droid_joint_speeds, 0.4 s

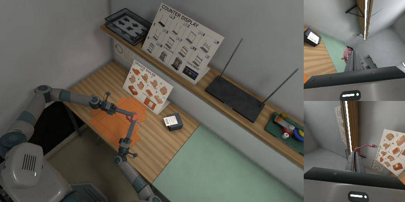R joints 47 35 -85 116 -75 -65 19, 639 -47 1144, 81 32 49, 46 18 -87, 5. L joints 66 44 -78 108 160 -6 160, 662 -10 1169, 38 -93 1, -35 -14 93, 1. Torso joints 790. Base. Camera 148 -442 2308, 49 29 -82, 63 -77 11

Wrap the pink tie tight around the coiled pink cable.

[0.00, 0.00, 0.00, 0.00, 0.00, 0.00, 0.00, 1.00, -0.03, -0.01, 0.02, -0.02, 0.00, -0.02, 0.00, 1.00, 0.000, 0.000, 0.000, 0.000]
